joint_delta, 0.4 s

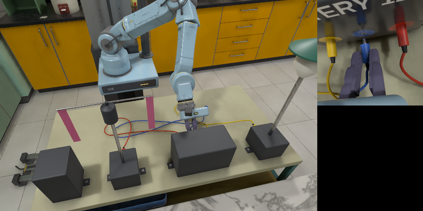R joints -65 57 -50 110 131 19 87, 611 252 51, 69 1 -72, 2 -100 0, 12. Torso joints 541. Base. Camera 1054 58 631, -72 12 -68, 20 98 -3

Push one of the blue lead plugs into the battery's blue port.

R522498516478488486507488
